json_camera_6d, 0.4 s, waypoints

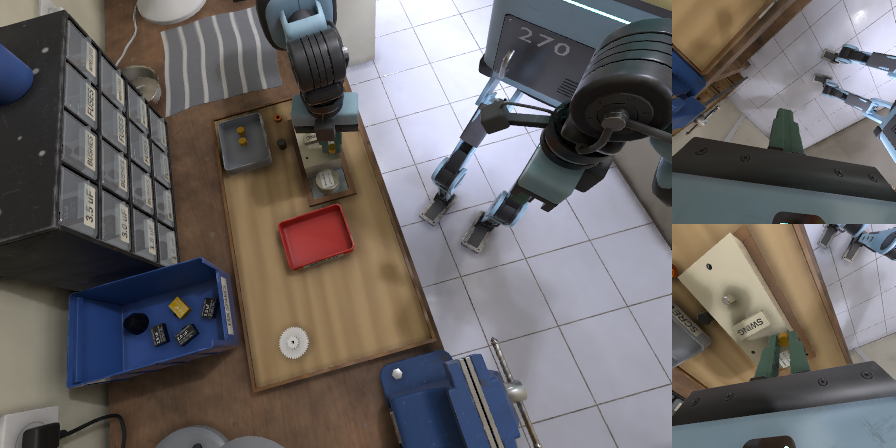R -9 -156 668, 9 36 93, 100 -1 -10, 14. L 261 -42 468, 9 35 93, 58 -78 24, 0. Base. Camera 1532, -9 -34 -93
{"right": {"position": [-0.009, -0.156, 0.668], "rotation": [0.028, -0.933, 0.359, 0.995, -0.007, -0.096], "gripper": 0.014}, "left": {"position": [0.261, -0.042, 0.468], "rotation": [-0.811, -0.516, 0.276, 0.578, -0.781, 0.235], "gripper": 0.000}, "base": [0.000, 0.000, 0.000]}

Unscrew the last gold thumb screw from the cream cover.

{"right": {"position": [-0.010, -0.156, 0.668], "rotation": [-0.773, -0.564, 0.291, 0.629, -0.744, 0.226], "gripper": 0.010}, "left": {"position": [0.260, -0.042, 0.468], "rotation": [-0.811, -0.516, 0.276, 0.578, -0.781, 0.235], "gripper": 0.000}, "base": [0.000, 0.000, 0.000]}
